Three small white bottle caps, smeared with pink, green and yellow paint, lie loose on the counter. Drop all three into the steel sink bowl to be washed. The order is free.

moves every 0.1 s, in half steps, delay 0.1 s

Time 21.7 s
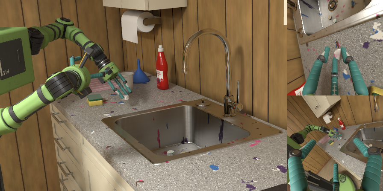C515 R448573605525507597597497475102e372599563 L471622718555579472425531441036e399554785

L558498420
L575500400500496500500
L584502387500494500500
L587506384500494500500
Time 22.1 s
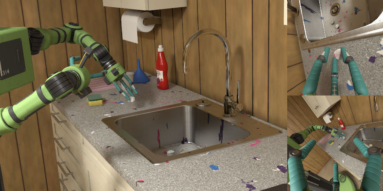C515 R448573605525507597597497475102e372599563 L482622704555579473426530440036e415562778

L587514382500494500500
L587524384500494500500e604554394
L584540385500494498500e592550386
L582554391500494498500
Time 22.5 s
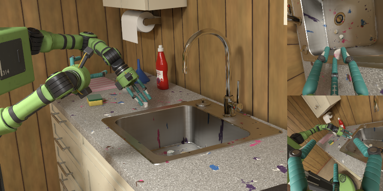C515 R448573605525507597597497475102e372599563 L495626686555580475428530437036e432572762

L575574398500494498500
L567590409500494498500
L558608420500494498500
L550620434500494498500
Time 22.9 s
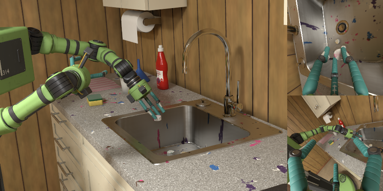C515 R448573605525507596597497475102e372599563 L507638670556579477431530435036e441580744

L541630445
L534632456500496498500
L524624467500496498500
L519608476
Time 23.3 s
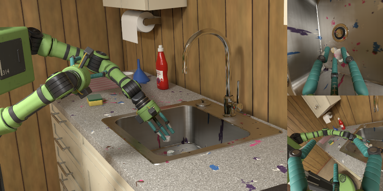C515 R448573605525507597597497475102e372599563 L513658662557579479432531433036e442591728

L512584485500496500500
L507560493500498500527
L502536498
hold
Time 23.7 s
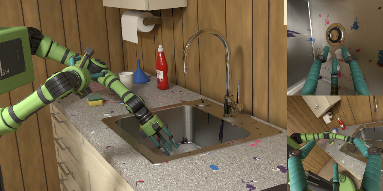C515 R448573605525507597597497475102e372599563 L515670660557579480434530432059e441596720

hold
hold
hold
hold
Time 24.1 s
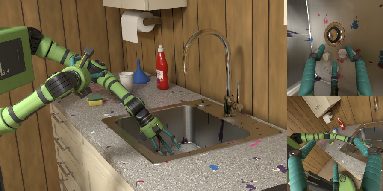C515 R448573605525507597597497475102e372599563 L515670660557579480434531432063e440596720

L492482503e506488521
L483458508e509478539
L470424513e510464564
L460398515e507456575
L451380518e504452579
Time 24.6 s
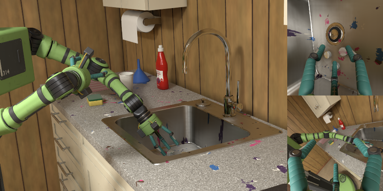C515 R448573605525507597597497475102e372599563 L513665660558579480434531432063e441594724

L451368518e505444575
L451364518500500500500e504442567
L453360519500500500539e503440559
L453360519e502440551
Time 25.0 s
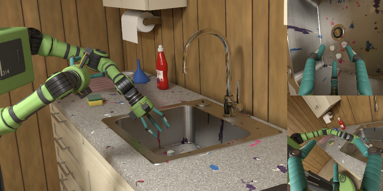C515 R448573605525507597597497475102e372599563 L504643664558579479434531432063e442583739

L453362519
L451370520
L449384520
L449414520
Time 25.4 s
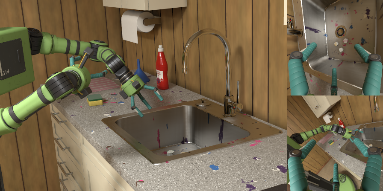C515 R448573605525507597597497475102e372599563 L497622667558579479434531432102e442575746

L451446518
L466474514
hold
L494498503
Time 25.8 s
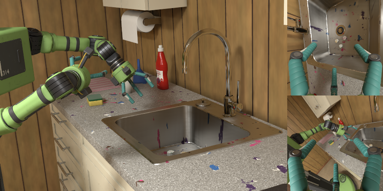C515 R448573605525507597597497475102e372599563 L490612670558579479434531432102e441572749

hold
hold
L500500500
hold
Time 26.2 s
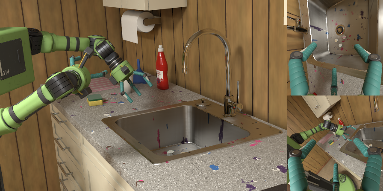C515 R448573605525507597597497475102e372599563 L489612670558579479434531432102e441572750

hold
hold
hold
hold
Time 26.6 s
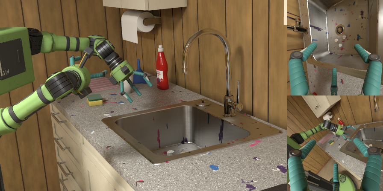C515 R448573605525507597597497475102e372599563 L489612670558579479434531432102e441572750

done
